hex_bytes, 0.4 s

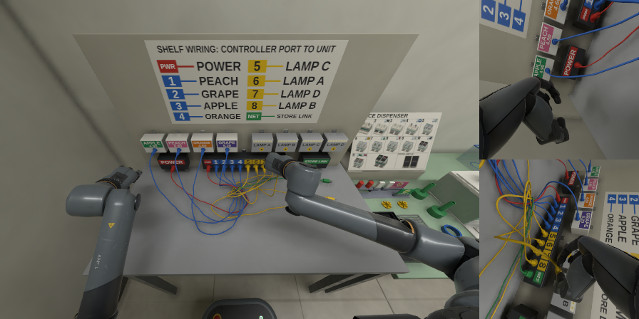R 156 455 436, 44 60 67, -85 4 52, 0, tips 14 35 107, 25 57 110, 6 45 64, -14 43 56. L -414 481 354, -53 81 27, -23 18 -96, 16, tips 17 -24 108, 26 -68 109, 6 -44 75, -13 -40 66. Base. Camera 622, 0 70 72, 100 0 0

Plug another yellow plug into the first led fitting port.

7C1A7873251980F557FFF800800800800800800800800800800800800800800800800800800D5F800800800800800800800800800800800800800800800
